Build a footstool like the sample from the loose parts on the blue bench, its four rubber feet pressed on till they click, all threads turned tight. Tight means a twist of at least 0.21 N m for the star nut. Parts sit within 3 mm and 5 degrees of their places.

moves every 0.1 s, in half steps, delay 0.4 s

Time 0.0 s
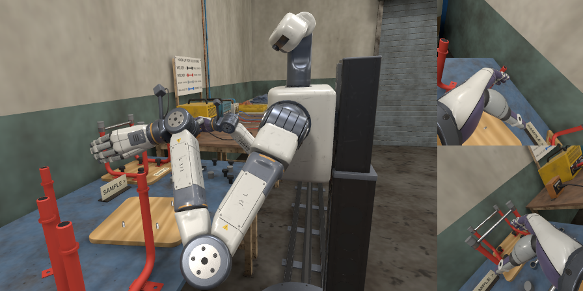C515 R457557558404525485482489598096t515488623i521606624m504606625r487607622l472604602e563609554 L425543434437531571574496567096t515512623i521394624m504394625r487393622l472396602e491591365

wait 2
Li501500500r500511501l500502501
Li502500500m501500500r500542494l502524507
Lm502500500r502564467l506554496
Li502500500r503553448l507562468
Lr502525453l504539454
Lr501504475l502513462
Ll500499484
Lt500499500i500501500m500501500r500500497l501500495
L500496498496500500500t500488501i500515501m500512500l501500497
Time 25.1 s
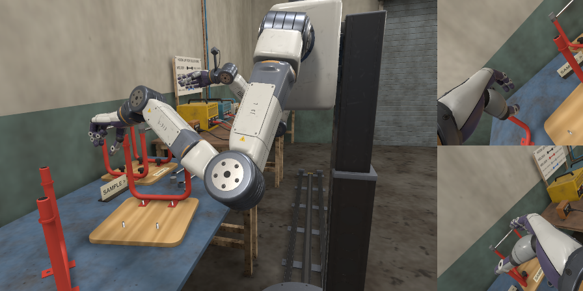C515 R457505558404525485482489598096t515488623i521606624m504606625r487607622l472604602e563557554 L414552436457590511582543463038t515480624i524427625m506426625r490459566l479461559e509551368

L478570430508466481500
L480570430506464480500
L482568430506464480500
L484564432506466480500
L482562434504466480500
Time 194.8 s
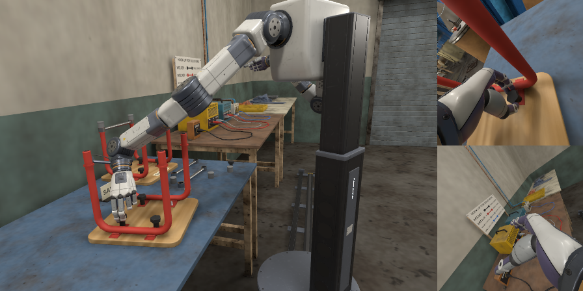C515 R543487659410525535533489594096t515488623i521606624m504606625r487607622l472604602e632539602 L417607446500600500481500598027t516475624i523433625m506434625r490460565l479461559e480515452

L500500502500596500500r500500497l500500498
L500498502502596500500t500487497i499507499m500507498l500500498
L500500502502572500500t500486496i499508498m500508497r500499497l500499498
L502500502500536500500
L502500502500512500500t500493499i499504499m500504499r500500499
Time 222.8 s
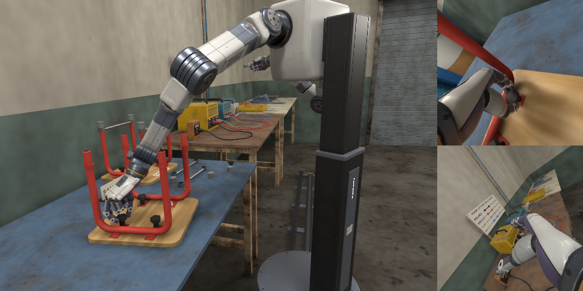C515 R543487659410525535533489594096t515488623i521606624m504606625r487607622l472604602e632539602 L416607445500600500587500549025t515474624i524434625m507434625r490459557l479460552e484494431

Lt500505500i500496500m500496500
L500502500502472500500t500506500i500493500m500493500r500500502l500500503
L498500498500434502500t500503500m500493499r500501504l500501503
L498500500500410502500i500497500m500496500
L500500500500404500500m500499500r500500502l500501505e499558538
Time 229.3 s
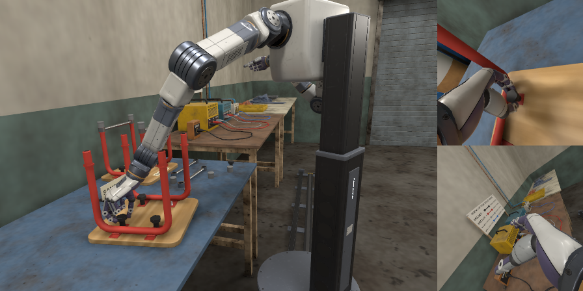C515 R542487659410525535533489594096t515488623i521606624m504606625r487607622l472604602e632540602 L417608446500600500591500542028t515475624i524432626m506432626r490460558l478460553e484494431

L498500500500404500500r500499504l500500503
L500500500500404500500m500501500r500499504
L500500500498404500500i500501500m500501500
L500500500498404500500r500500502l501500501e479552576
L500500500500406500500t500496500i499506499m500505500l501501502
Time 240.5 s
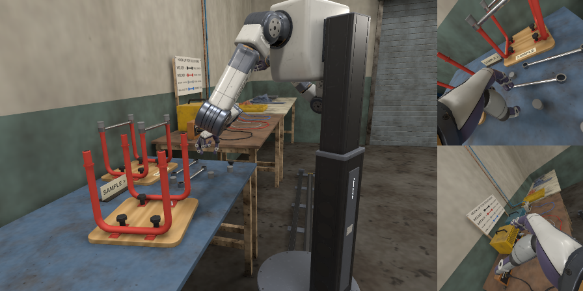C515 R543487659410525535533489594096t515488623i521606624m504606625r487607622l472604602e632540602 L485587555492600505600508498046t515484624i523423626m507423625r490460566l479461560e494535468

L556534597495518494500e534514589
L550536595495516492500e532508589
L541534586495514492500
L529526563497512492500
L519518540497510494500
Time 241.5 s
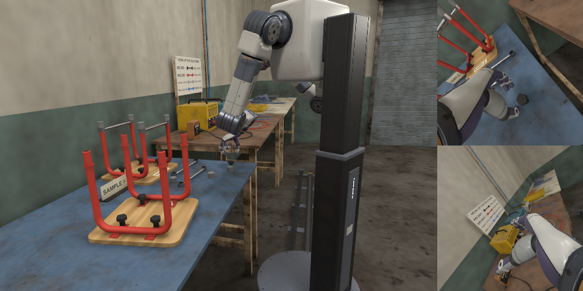C515 R543487659410525535533489594096t515488623i521606624m504606625r487607622l472604602e632540602 L511601595500600500595500470046t515484624i523423626m507423625r490460566l479461560e509543507

L500506500500502500500
L500514500500504500500
L500526500500508500500
L500536502500510500500
L500538502500510500500
L500534500
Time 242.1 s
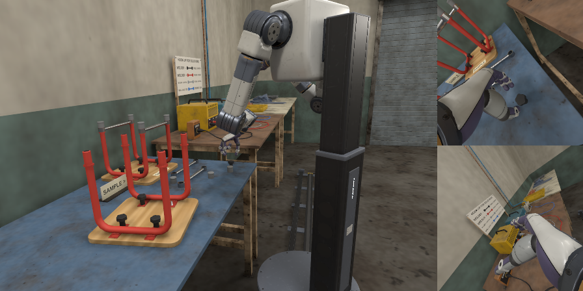C515 R543487659410525535533489594096t515488623i521606624m504606625r487607622l472604602e632540602 L511602595500600500595500469046t515484624i523423626m507423625r490460566l479461560e510543508

L500526500
L502520500
L502512500
hold
hold
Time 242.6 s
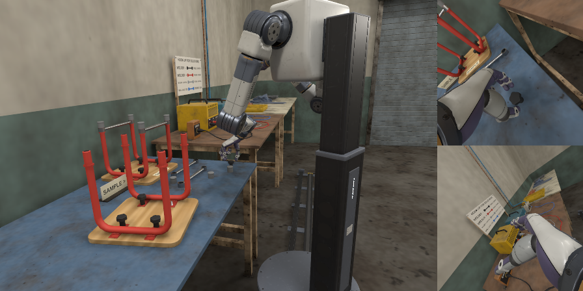C515 R543487659410525535533489594096t515488623i521606624m504606625r487607622l472604602e632540602 L511611596500600500593500463046t515484624i523423626m507423625r490460566l479461560e511543508

Lt500494500i500505500m500505500
hold
Li500506500m500505500
Lt500496500i500506500m500505500
Lt500496500i500506500m500505500
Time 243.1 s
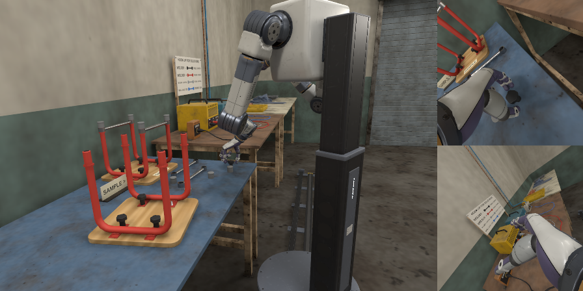C515 R543487659410525535533489594096t515488623i521606624m504606625r487607622l472604602e632540602 L511613596500600500593500463046t515483624i523423626m507423625r490460566l479461560e511544508

Lt500496500i500506500m500505500
Lt500496500i500506500m500505500
Lt500501500i500501500m500506500
Lt500497499i500503499m500501499
Lt501491498i499504498m500502498r500500499l500500499
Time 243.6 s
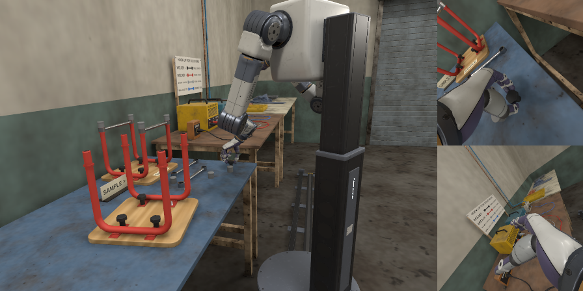C515 R543487659410525535533489594096t515488623i521606624m504606625r487607622l472604602e632540602 L511613596500600500593500463029t515476624i524432626m507431625r490460566l479461560e511544508

Lt501484496i499506498m499503498r500500497l501500497
Lt501488498
L500498500r500500497
L500490500m500505499r500500497l501499497
L500478500e488496497
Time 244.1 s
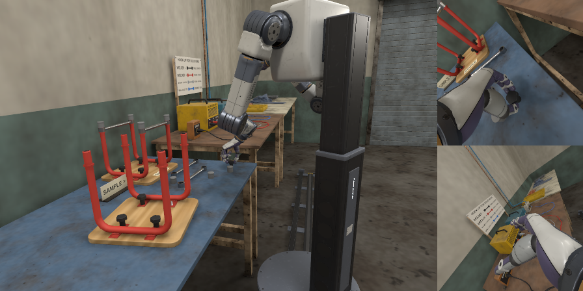C515 R543487659410525535533489594096t515488623i521606624m504606625r487607622l472604602e632540602 L511613596500600500593500463027t515476624i524434625m507434625r490460565l478461559e511544508

L500462500t501489497r500500497e482494496
L500450502t501488497i499507498m500505498r500500497l500500498
L500454502l500500498
L498468500r500499497l500500498
L498484500t501487497l500499498
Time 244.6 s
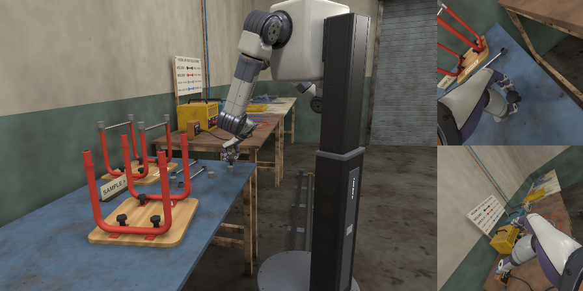C515 R543487659410525535533489594096t515488623i521606624m504606625r487607622l472604602e632540602 L511610596500600500593500463026t515475624i524434625m506434625r490460561l479460555e510543508

L500494500
Lr499499499
hold
Lt501486497m500506498r500499499l500499499
L500492500i499508499r500498499
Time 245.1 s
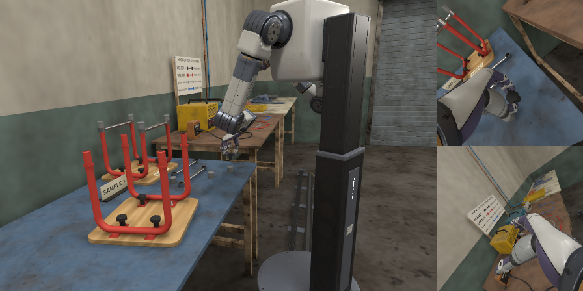C515 R543487659410525535533489594096t515488623i521606624m504606625r487607622l472604602e632539602 L511602596500600500593500463025t515474624i523434625m506434625r490459557l479460552e508542507

L498480498500502500500i499508498
L491456491500504498500
L484430479501506494500
L475412466499506492500e453484466
L470402457497506490500e445480463
L464402451497506490500e445476461
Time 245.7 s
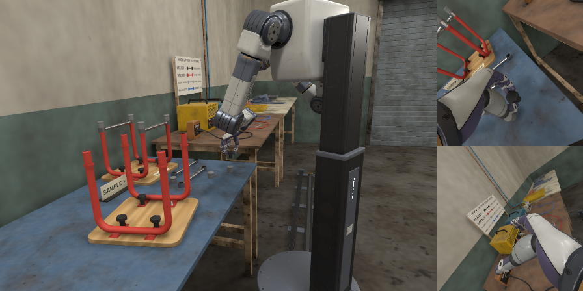C515 R543487659410525535533489594096t515488623i521606624m504606625r487607622l472604602e632539602 L510597595501600500592499461025t515475624i524434626m506434625r490457556l478458550e506542506

L460404446497508488500e448474455
L457404444497508488500e446470453
L455406442497508488500e448466453
L455408440497508488500e448464451
L453410438499508488500t502485496
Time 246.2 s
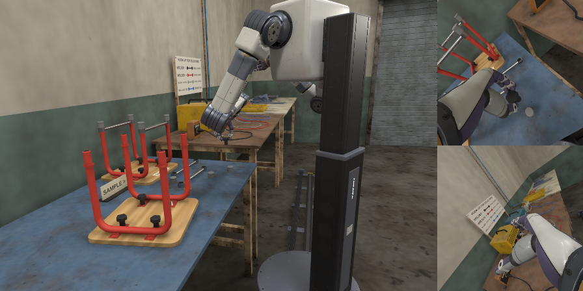C515 R542487659410525535533489594096t515488623i521606624m504606625r487607622l472604602e632540602 L504576585508600499590492457025t514475624i524434625m506434625r490457556l478458550e496539498

L451412438499508488500
L447416435499508490500
L446418433501508490500
L444422431503508490500
L440428431503508492500
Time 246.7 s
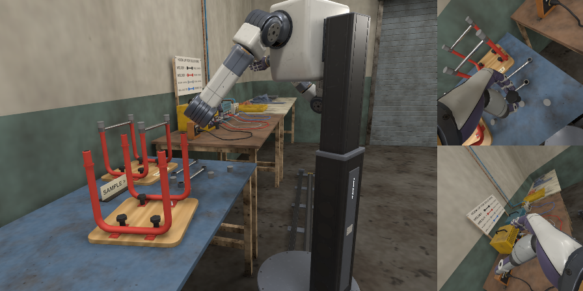C515 R543487659410525535533489594096t515488623i521606624m504606625r487607622l472604602e632539602 L493552570518598497585483451025t515474624i524434625m506434625r490457556l478458550e483530485

L436434426505508494500
L432442424506506497500
L430456424510506499500
L432470428512506503500e532440390
L434486432513506507500e559496419
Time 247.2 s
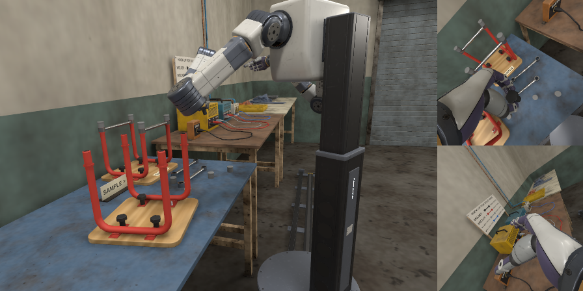C515 R543487659410525535533489594096t515488623i521606624m504606625r487607622l472604602e632539602 L479532553525597497580478444025t515474624i524434625m506434625r490457556l478458550e474516468

L436500432513506511500e577540440
L434520426513504515500e597560448
L435536418512502519500
L444550409510500521500
L456558406508500521500
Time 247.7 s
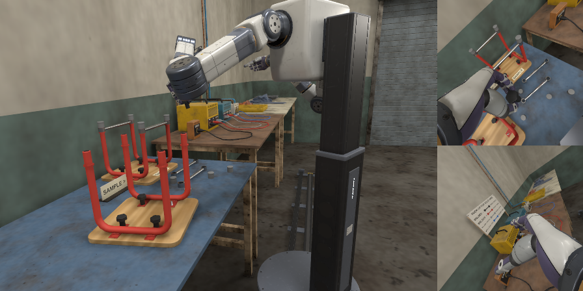C515 R543487659410525535533489594096t515488623i521606624m504606625r487607622l472604602e632539602 L460524533522597506577487437025t515474624i524434625m506434625r490457556l478458550e483505439

L474562403502500518500
L487562400497500514500
L500566404491498511500
L508570410489498507500
L515582419488498505500
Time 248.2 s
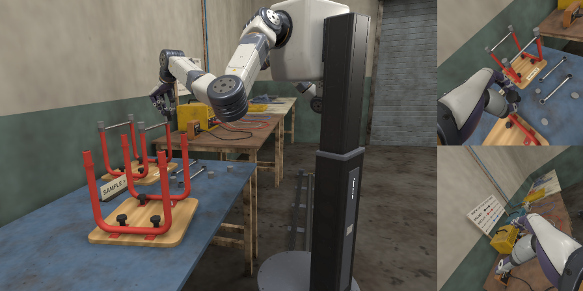C515 R543487659410525535533489594096t515488623i521606624m504606625r487607622l472604602e632539602 L447535513508599515577503436025t515474624i524434625m506434625r490457556l478458550e506516430

L516592431488500503500
L515602447490500501500
L512608459492500501500
L509612469
L508614479496500500500
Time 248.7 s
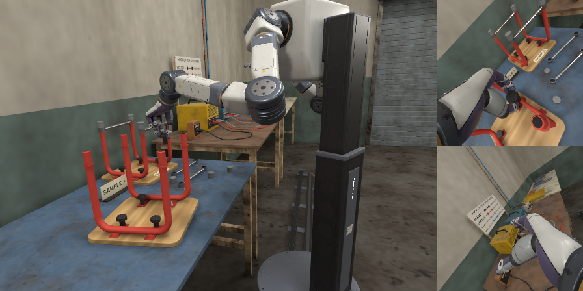C515 R543487659410525535533489594096t515488623i521606624m504606625r487607622l472604602e632539602 L448553490501600507577504436025t515474624i524434625m506434625r490457556l478458550e530518424

L505610486496500500500
L503602492
L502580496
L502554498
L500526500
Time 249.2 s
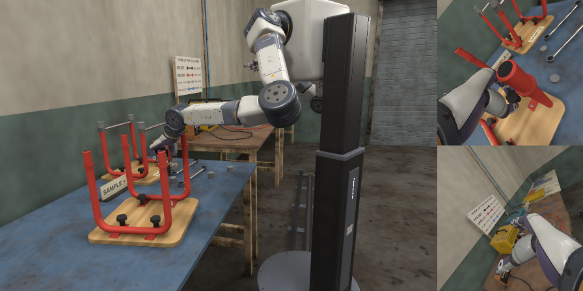C515 R543487659410525535533489594096t515488623i521606624m504606625r487607622l472604602e632539602 L450584481500600501577500436025t515474624i524434625m506434625r490457556l478458550e539522427

hold
hold
hold
hold
hold
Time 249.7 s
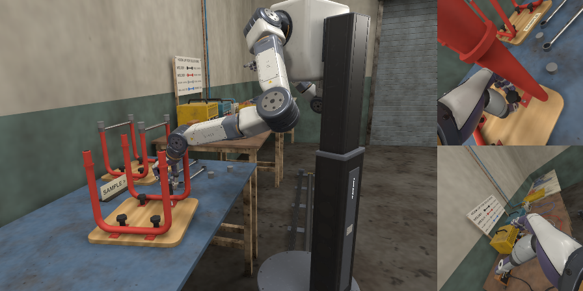C515 R543487659410525535533489594096t515488623i521606624m504606625r487607622l472604602e632539602 L451597480500600501577500436025t515474624i524434625m506434625r490457556l478458550e539525430

Le516522523
Le530544551
Le536554569
Le530552575
Le525550580
Le519544580
Le509528557
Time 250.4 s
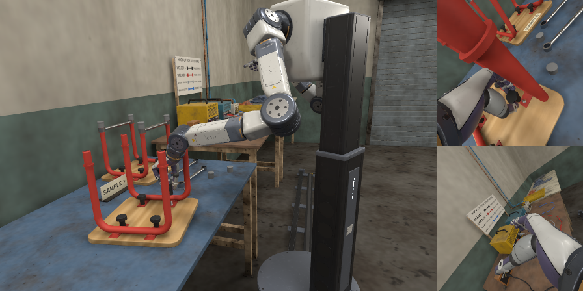C515 R542487659410525535533489594096t515488623i521606624m504606625r487607622l472604602e632540602 L450597480500600501577500436025t515474624i524434625m506434625r490457556l478458550e542530435

hold
hold
hold
L498508500
L498518500e497494488
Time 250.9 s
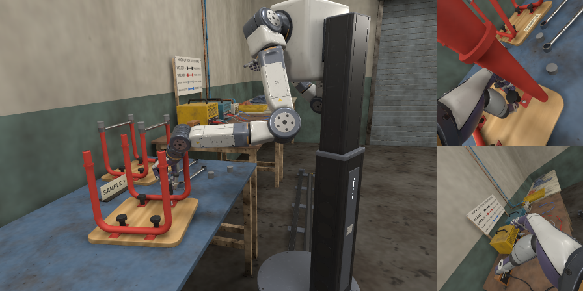C515 R543487659410525535533489594096t515488623i521606624m504606625r487607622l472604602e632539602 L451597480500600501577500436025t515474624i524434625m506434625r490457556l478458550e548541454

L498528500498500502500e494488475
L500534498e490486471
L500530498e492490477
L500522498e491492483
L500518500e495496492
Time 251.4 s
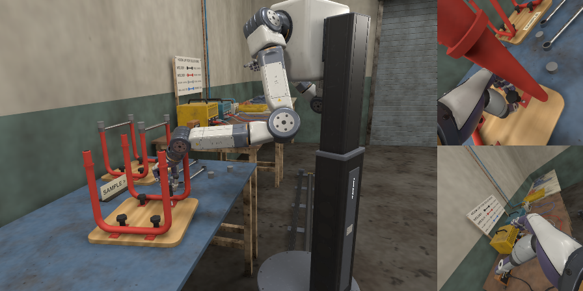C515 R543487659410525535533489594096t515488623i521606624m504606625r487607622l472604602e632539602 L450599480500600500577500436025t515474624i524434625m506434625r490457556l478458550e547541453

L502518500
L502522500
L498512500
L500506500
hold
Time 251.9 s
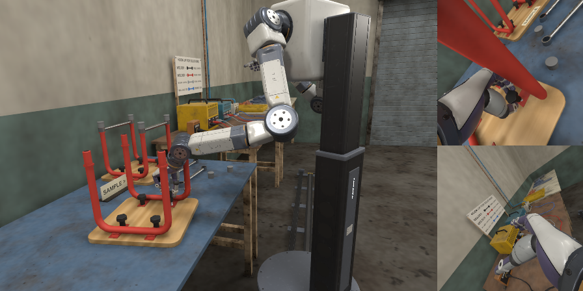C515 R543487659410525535533489594096t515488623i521606624m504606625r487607622l472604602e632539602 L450606480499600500577500436025t515474624i524434625m506434625r490457556l478458550e545538448

hold
hold
L500502500500542498500t502483496i499508498e459478460
L500504500500586498500t502482495i499509498m500506498
L500504498500610498500e391458442
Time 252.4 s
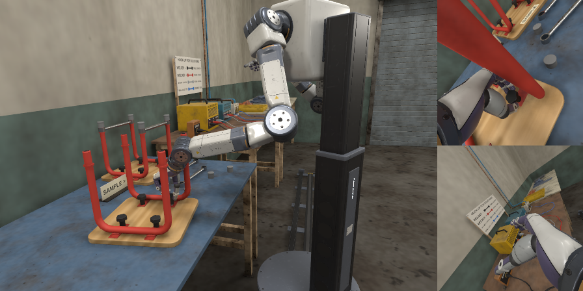C515 R543487659410525535533489594096t515488623i521606624m504606625r487607622l472604602e632539602 L450607480499600500577501436025t515475624i524434625m506435625r490457556l478458550e545538448

L500502498500610500500
L500502500500610500500
L500502500500610498500
L500502500500612498500
L500502498500612498500
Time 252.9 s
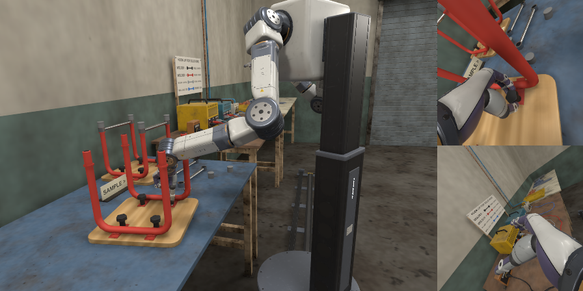C515 R543487659410525535533489594096t515488623i521606624m504606625r487607622l472604602e632539602 L450607480499600500530500405025t516474624i524434626m506435625r490457556l478458550e531532439

L500502498498612498500
L500502498498612498500
L500502498498612500500
L500502498500604500500
L500500498498570500500t500483495i498510497
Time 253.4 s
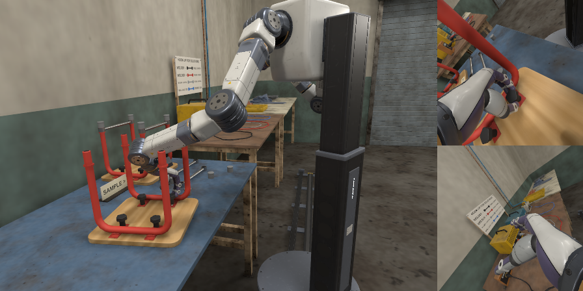C515 R543487659410525535533489594096t515488623i521606624m504606625r487607622l472604602e632539602 L450607480499600501439500421025t516474624i524434626m506434625r490457556l478458550e504526441

L500500498498530498500t500487497i499508498m500505499
L500500498500508500500t500496499i500503499m500502499
L500500498500504500500t501501500i500499500m500499500
L500498498500504500500t501503500i500496500m500497500
L498498498500498500500t501504500i500494500m500495500
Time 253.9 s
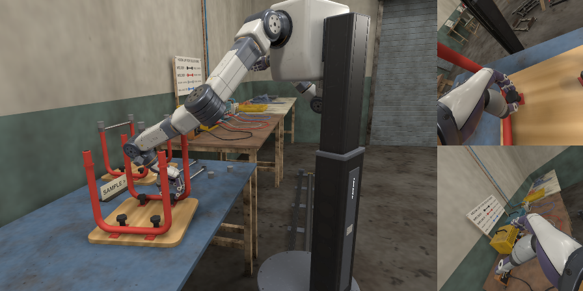C515 R542487659410525535533489594096t515488623i521606624m504606625r487607622l472604602e632539602 L450607480500600500401500488025t515474624i524434626m506434625r490457556l478458550e489522450

L500500500500464500500t500506500i500493500m500493500r500502504l501502502
L500500500500426500500t500503500r500501503l500502505
L502500500500404500500i500498500m500497500r500502507l500501504
L502500502500400500500r500500504l500501506
L502500502500402502500r500501503
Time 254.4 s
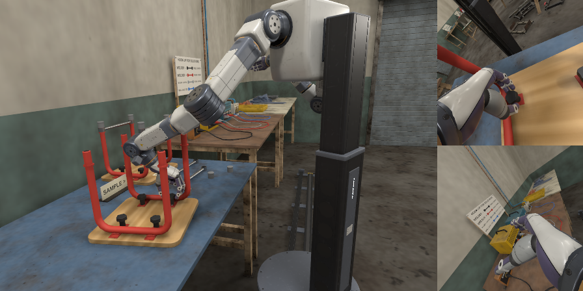C515 R542487659410525535533489594096t515488623i521606624m504606625r487607622l472604602e632539602 L450607480500600501401500489033t516478624i524429626m506430625r490457556l478458550e488522450

L500500502500400502500t499500500r500500502l501501504
L500500500500400502500r500500502
L500500500502400500500r500500502
L502500500502400500500r500500502e604526487
L500500502500400502500t500495500i500506500m500505500r500501502
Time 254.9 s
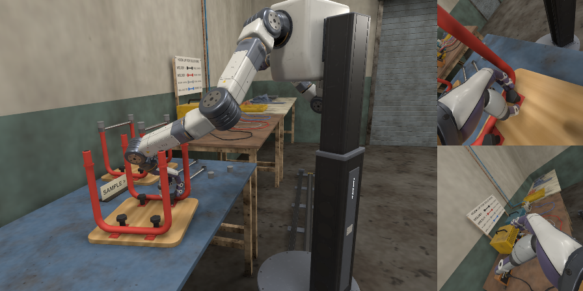C515 R543487659410525535533489594096t515488623i521606624m504606625r487607622l472604602e632539602 L450607480500600500440500420039t516480624i524426626m506426625r490459563l478461558e500524442

L500498502500400502500
L500498502500406502500i500506500
L500498500500436502500t500496500i499506500m500505500
L500500502500470502500t500497500i499501500m500505500
L498500500500490502500t500496500m499500500
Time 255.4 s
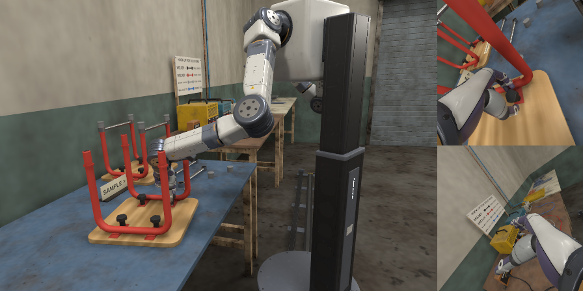C515 R543487659410525535533489594096t515488623i521606624m504606625r487607622l472604602e632539602 L450607480500600500523500403035t515478624i524429626m506428625r490459566l479461559e523530437

L500502500500502500500t500497499i500504499m500501499
L500502500500536500500t501491498i500508498m500504498r500500498l500499498e469490489
L500502500500572500500t501485496i499511497m500508497r500500497l501500497
L498500500500594500500t501484496i498511497m500509497
L498500500500600500500r500500497l501500497
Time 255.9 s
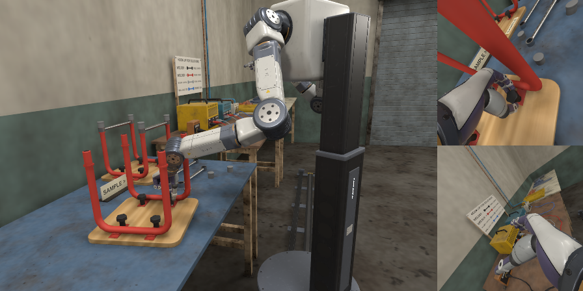C515 R543487659410525535533489594096t515488623i521606624m504606625r487607622l472604602e632539602 L450607480500600500558500419028t515475624i524432626m506432626r490460566l479461559e537533440

L500500500500600500500r500500497
L500500500500600500500l500500498
L500500498500600498500r500500497l500500498
L498500498500600498500
L498500500500598498500r500499497l500499498
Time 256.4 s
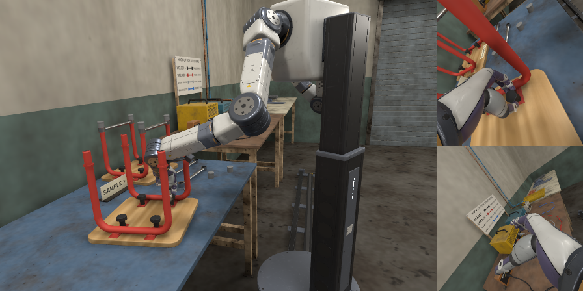C515 R542487659410525535533489594096t515488623i521606624m504606625r487607622l472604602e632539602 L450607480499600500495500400025t515473624i524434625m506433625r490460562l479461556e521529436

L500498500500598498500
L500498500500600500500
L500500500498594500500r499499498l500499499
L500500500498562500500
L500498500500528498500t501488497i499507499m500505499r500499499
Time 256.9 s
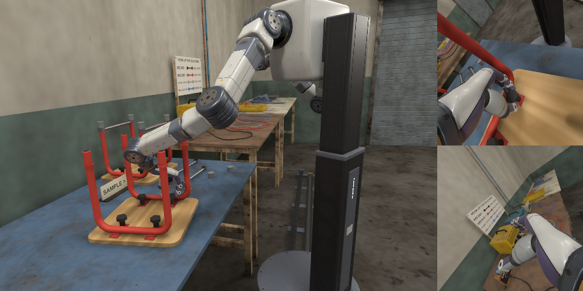C515 R542487659410525535533489594096t515488623i521606624m504606625r487607622l472604602e632539602 L450607480499600501421500439024t515473624i524434625m506433625r490460558l479460553e498524443

L500500498500508498500t500496499i500502499m500502499r500500501
L500500498500504500500t500501500i500499500m500499500r501501501l500501501
Lt500503500i500497500m500497500
L500500500500496500500t500505500i500495500m500495500
L500500500500464500500t500506500i500493500m500494500r500500502l500500502
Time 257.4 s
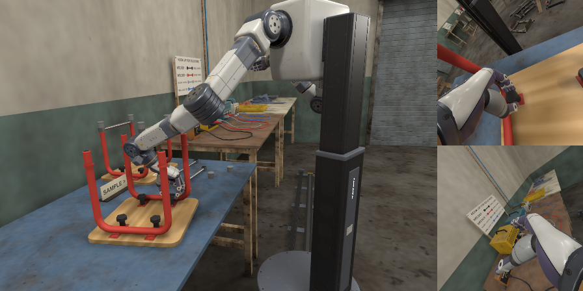C515 R542487659410525535533489594096t515488623i521606624m504606625r487607622l472604602e632539602 L450607480500600501401500490025t515474624i524434626m506433625r490458557l478459552e488521450

L500500502500428500500t500504500m500496500r499500506
L502500500500406500500i500497500l501501505
L502500502500400500500r500501504l500500503
L502500500500400500500r500500502l500500503
L500500502502400502500r500500502l500500502
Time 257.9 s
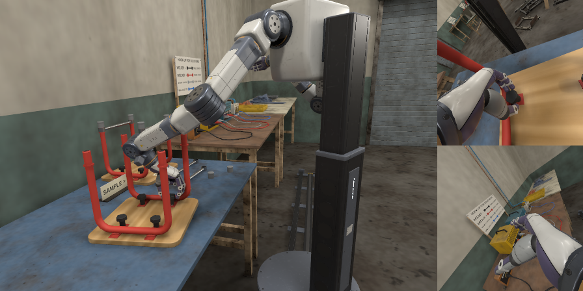C515 R542487659410525535533489594096t515488623i521606624m504606625r487607622l472604602e632539602 L450607480500600500403500476037t515480624i524428626m507428625r491460559l478460553e489521449

L500500502502400502500l501501503
L500500500500400500500r500500502l501500501
L500500500500400500500r500500501l500500501
L500500500500402502500t500495500i500506500m500505500e605526495
L500500500500402502500
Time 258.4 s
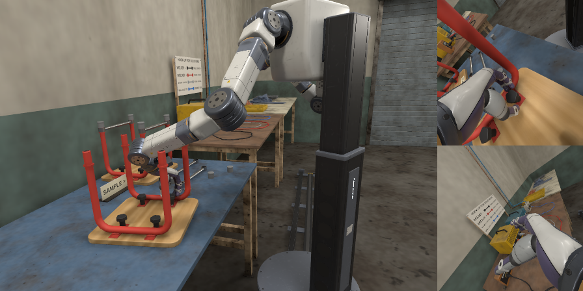C515 R543487659410525535533489594096t515488623i521606624m504606625r487607622l472604602e632539602 L450607480500600500464500407039t515481624i524426626m506426625r490460565l478461558e508526438

L500498500500408502500i500506500m500505500
L500498502500440502500t500496500i500506500m500505500
L500498502500474502500t500496500i500501500m500501500
Lm500499500
Li499504499m500502499
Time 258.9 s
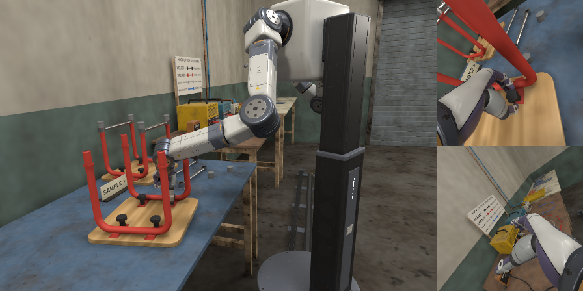C515 R543487659410525535533489594096t515488623i521606624m504606625r487607622l472604602e632539602 L450607480501600500539499408031t515477624i524431626m506430625r490460566l478461559e528530437

Lt501492498i499508498m500506498r500500498l501500499
L500502500500524500500i499509498r500500497l501500497
L500502500500568500500t501490497m500506498e435480484
L500502500500602500500i499508498r500500497
L500502498500616500500t501488497i499508498m500506498r500500497l501499498
